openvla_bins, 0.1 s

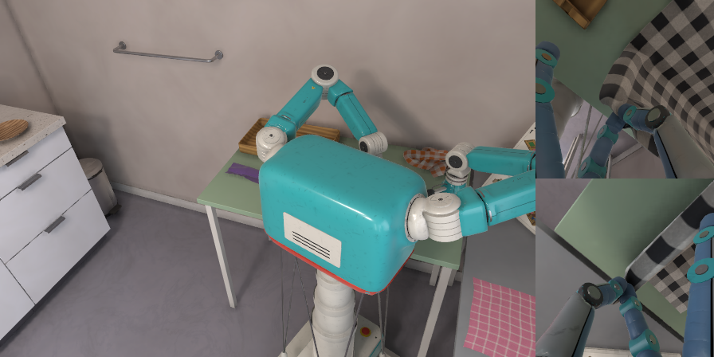R 590 103 1330, 10 78 61, 41 -59 69, 0, tips 0 -6 125, 83 0 119, 0 0 126, -76 0 122. L 352 59 1430, 8 78 62, 40 -59 70, 0, tips 0 1 122, 75 0 122, 0 -7 123, -75 0 122. Base. Camera 1095, -9 -78 -62

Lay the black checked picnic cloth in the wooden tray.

130 125 131 125 127 129 0 128 128 128 128 128 128 128 128 128 128 128 128 130 126 131 125 128 129 1 128 128 128 128 128 128 128 128 128 128 128 128 128 128 128
